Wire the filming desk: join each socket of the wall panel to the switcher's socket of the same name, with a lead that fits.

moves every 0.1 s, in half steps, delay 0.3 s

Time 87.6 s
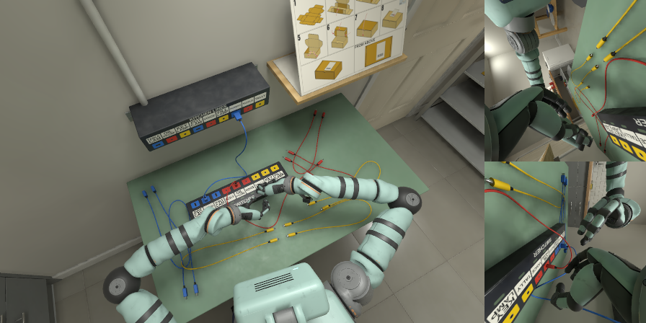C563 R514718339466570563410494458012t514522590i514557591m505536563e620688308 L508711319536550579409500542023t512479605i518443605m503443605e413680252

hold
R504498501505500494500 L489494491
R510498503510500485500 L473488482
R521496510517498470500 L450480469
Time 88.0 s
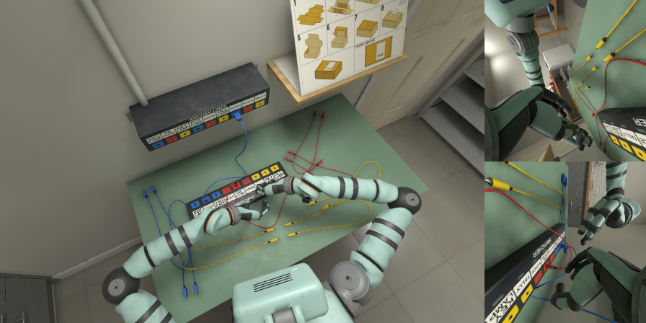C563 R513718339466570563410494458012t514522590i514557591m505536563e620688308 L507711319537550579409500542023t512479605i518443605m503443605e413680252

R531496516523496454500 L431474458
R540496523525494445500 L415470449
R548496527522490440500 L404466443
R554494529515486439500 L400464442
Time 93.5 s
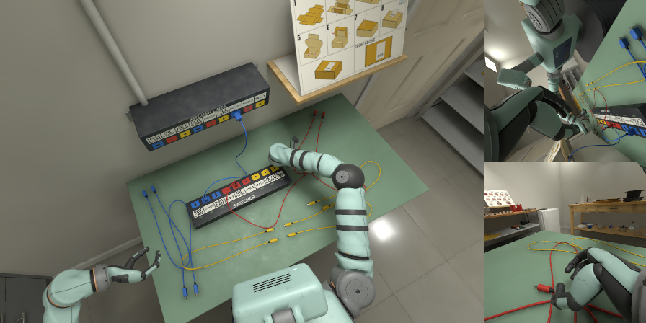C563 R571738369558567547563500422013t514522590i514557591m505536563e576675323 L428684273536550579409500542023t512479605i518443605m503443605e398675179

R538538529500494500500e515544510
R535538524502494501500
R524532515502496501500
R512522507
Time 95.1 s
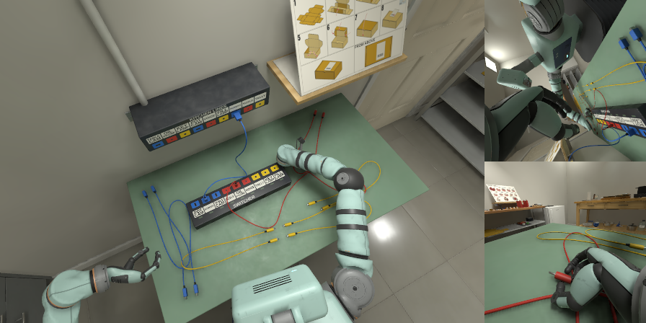C563 R580750377555567550567500426008t515524590i515555592m505536560e580685325 L428684272536550579409500542023t512479605i518443605m503443605e398676180

Rt500502500i500495500
Ri500501500
Rt500501499i500497499
Rt501510495i502489494m500500501
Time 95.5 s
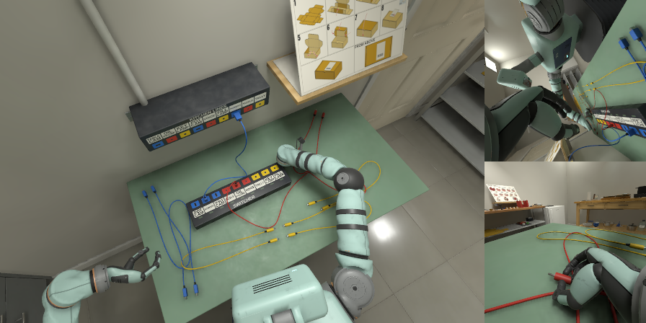C563 R580750377555567550567500426004t515527590i516549592m505536559e580685325 L428684272536550579409500542023t512479605i518443605m503443605e398676180

Rt502516490i504483489m500501498
Rt502519489i504482488m500500498
Rm500500498
Rt502519489m500500498
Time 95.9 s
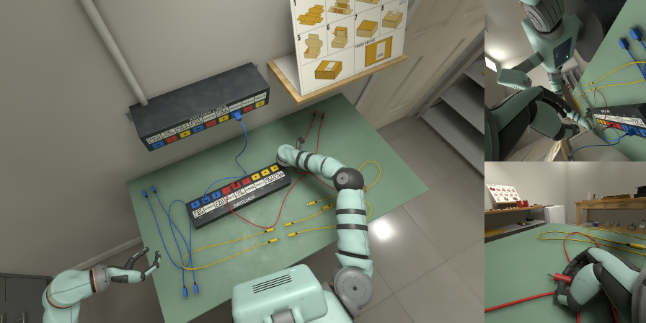C563 R580750377555567550567500426002t515528590i515548591m505536559e580685325 L428684272536550579409500542023t512479605i518443605m503443605e398676180

Ri504482487m500500498
Rt502520488i504481487m500500498
hold
Ri504481486m500501499
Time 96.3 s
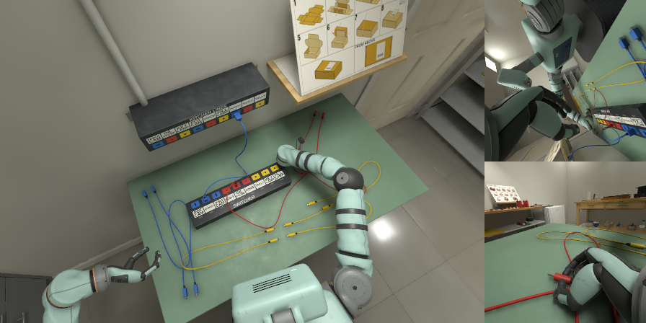C563 R580750377555567550567500426001t515528590i515547592m505537555e581686325 L428684273536550579409500542023t512479605i518443605m503443605e398676179

hold
hold
hold
hold
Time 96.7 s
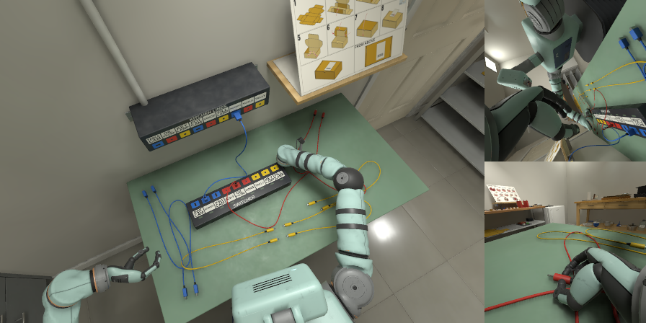C563 R580750377555567550567500426001t515528591i516547592m505537553e581686325 L428684273536550579409500542023t512479605i518443605m503443605e398676179

hold
R503492500
R501482498
R500466497t502519489i504482487m500500499
R497448495500498503500t502515492i503485491
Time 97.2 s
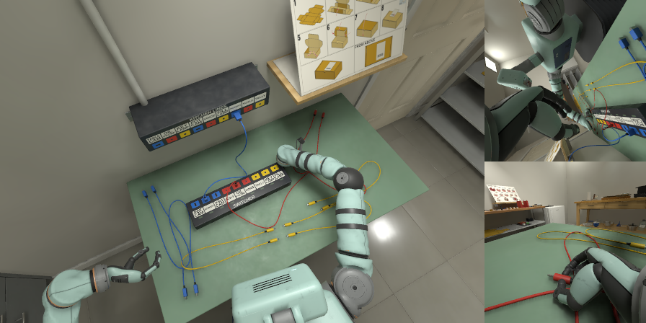C563 R580750377555567550567500426002t515528591i516547592m505538553e581685325 L428684273536550579409500542023t512479605i518443605m503443605e398676179

R483430489501492511500t501510495i502489494m500501499
R469420481502486520500
R451418474504478529500t501511494i502489493
R433420467503474537500t502514493i503487492
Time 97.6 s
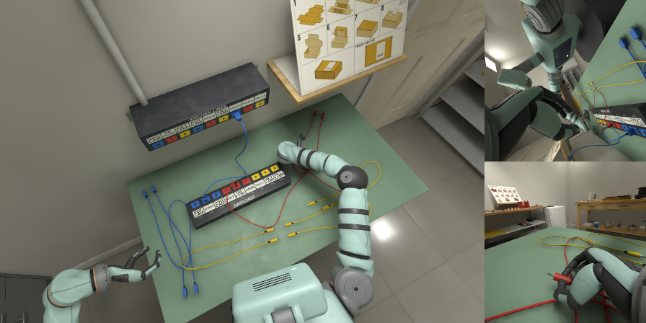C563 R578739376551569552569503428002t515528591i515547593m505538552e583677323 L428684273536550579409500542023t512479605i518443605m503443605e398676179

R424424463503472539500t502515492i503485490m500499500
R418430460505472538500t502517490i502483488
R415436458503474537500t502519489i504482487
R411440457502476535500t503521487i505481485
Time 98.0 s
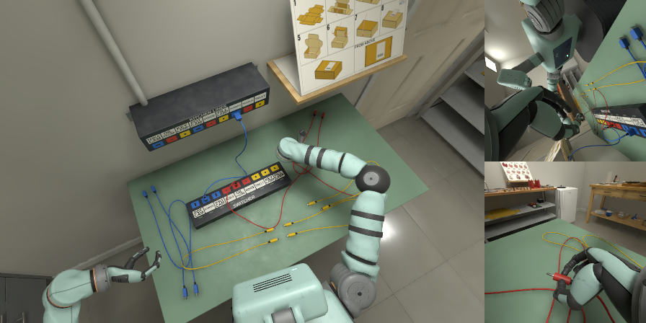C563 R563722370520577561578524443002t515528591i515547593m505538552e592666317 L428684273536550579409500542023t512479605i518443605m503443605e398676179

R410440455503476534500
R408444457503476534500
R407446456502478535500
R405448457502478535500
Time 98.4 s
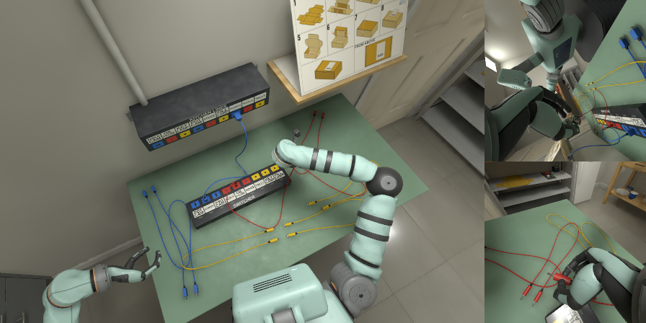C563 R542709360488576564578547459002t515528591i515547593m505538552e595662314 L428684273536550579409500542023t512479605i518443605m503443605e398676179

R404450459503478534500
R404452459502478535500
R403454460502478535500
R402454462502480535500
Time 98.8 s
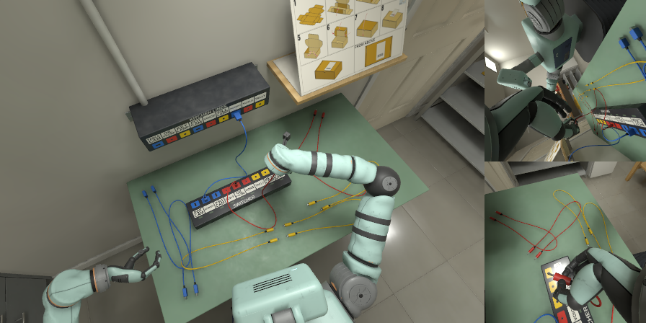C563 R520697351459568561570567473002t515528591i515547593m505538552e591661314 L428684273536550579409500542023t512479605i518443605m503443605e398676179

R399456462500480537500
R399456465502480538500 L504498501
R399458468501480540500 L510494513
R398458472499480541500 L517488530
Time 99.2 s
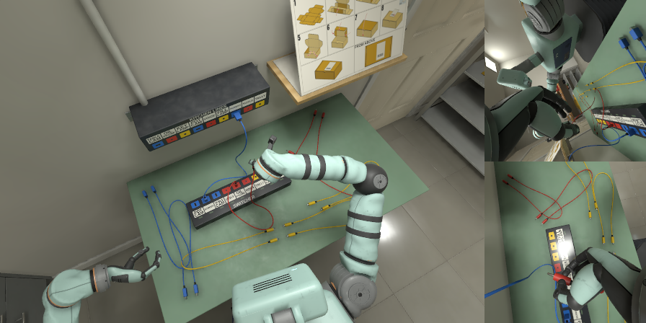C563 R497686341434553553553583484002t515528591i515547593m505538552e582661317 L428684273536550579409500542023t512479605i518443605m503443605e398676179

R397460476500480544500 L528482557e478520570
R395460479498480546500 L538476582e478522601
R396462491496480549500 L545470598e486518622
R398466503497482550500 L549468606e500510628
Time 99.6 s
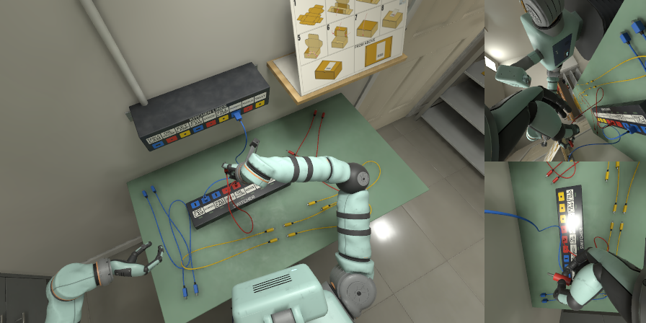C563 R474676334414529542528596490002t515528591i515547593m505538552e571665320 L431682280536550578409500542023t512479605i518443605m503443605e395678188

R411472522497486544500 L550468602
R427478538496488533500 L545472590
R446488549498492522500 L533478564
R463496553 L520486538
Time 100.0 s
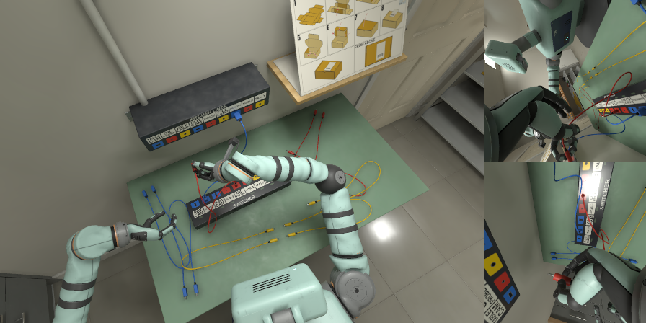C563 R451668335404500529496599489002t515528591i515547593m505538552e558674322 L440676303537551578410500543023t512479605i518443605m503443605e394680215

R479500540 L513492516
R491500524500502503500 L506494502
R498500512t502519489i504482487
Rt502515492i503486491m500501500
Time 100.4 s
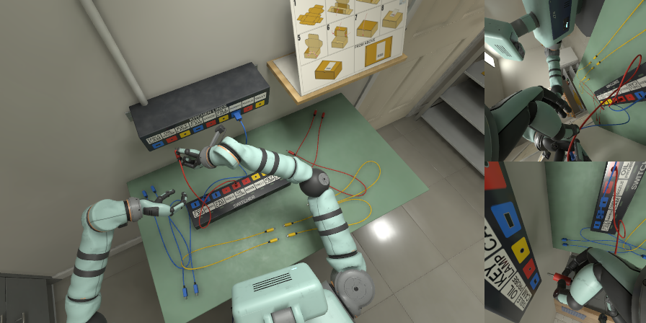C563 R441666345404491525488598487002t515528591i515547593m505538552e549677321 L445673313536550578409500542023t512479605i518443605m503443605e398679226

Rt501510495i502489494
hold
hold
hold
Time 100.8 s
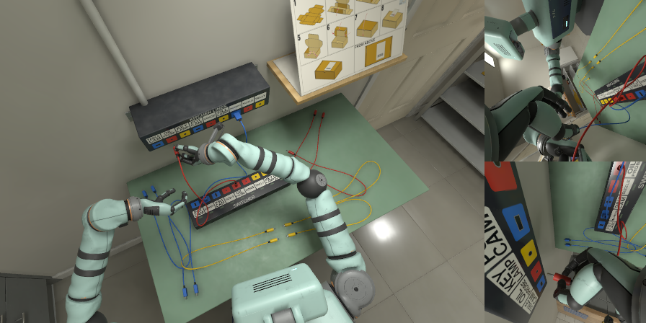C563 R441666346404490526487598488002t515528591i516547593m505538552e549678321 L445673313536550579409500542023t512479605i518443605m503443605e398679226

hold
hold
hold
hold
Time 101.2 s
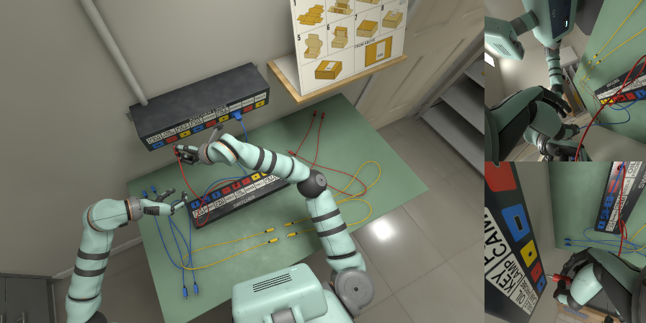C563 R441666346404490526487598488002t514528591i518547593m505538552e549678321 L445673313536550579409500542023t512479605i518443605m503443605e398679226

hold
R502496501500498494500
R502494504499496489500
R500492506498494480500t503511494
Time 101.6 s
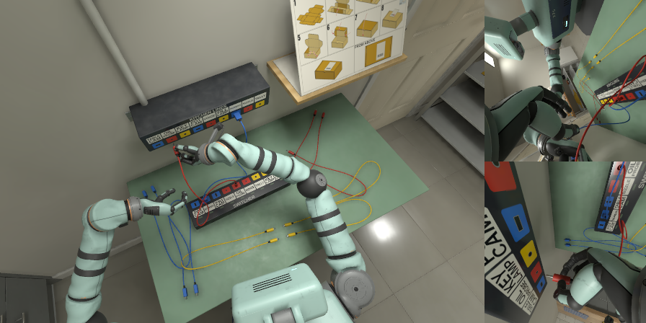C563 R441666346404490526487598488002t514528591i518547593m505538552e549678321 L445673313536550579409500542023t512479605i518443605m503443605e398679226

R499494510499492473500
R499494510499492473500t503512494i500488492
R501492508499492476500t502511495i499489493
R499492510499494483500t503513493i501487491m500499501
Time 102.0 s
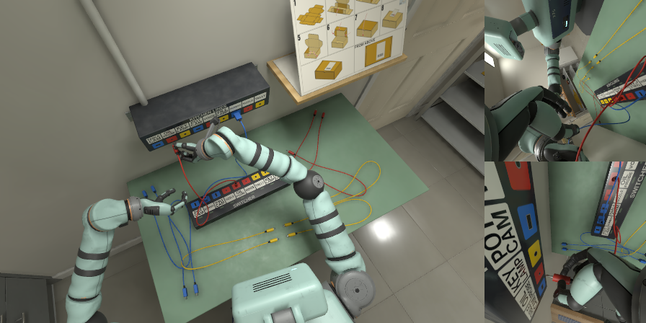C563 R440666348402505522502599486002t515528591i518547593m505538552e542672316 L445673313536550579409500542023t512479605i518443605m503443605e398679226

R499496510499498492500t503515492i502486490
R502498507t503517490i501484488
R503500505t503515492i502486491
Rt503517490i503485489
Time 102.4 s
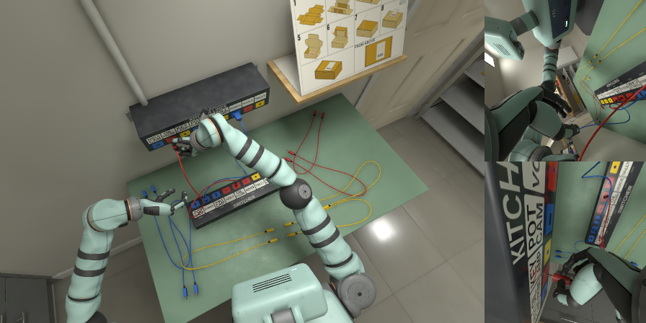C563 R439666351403518516516598486002t515528591i516547593m505538553e531665306 L445673313536550579409500542023t512479605i518443605m503443605e398679226

Rt503519489i504483488
Rt504520488i504481486
Rt504521487i504481485
hold
